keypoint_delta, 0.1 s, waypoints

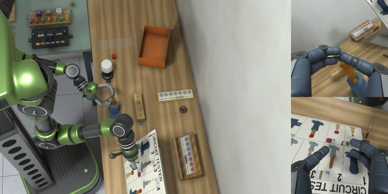R -10 1607 507, 0 100 0, -41 0 91, 42, tips 0 -30 145, 12 29 147, -12 29 146. L -93 1669 842, 97 5 -22, -21 54 -81, 0, tips 0 9 129, 12 -6 129, -12 -10 132. Camera 2705, 3 89 45, 100 -4 0

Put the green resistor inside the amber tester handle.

R500500500498500504502500496t500500500i500501500m500500500 L501508500499504501499504500t500499499i500500500m500506496
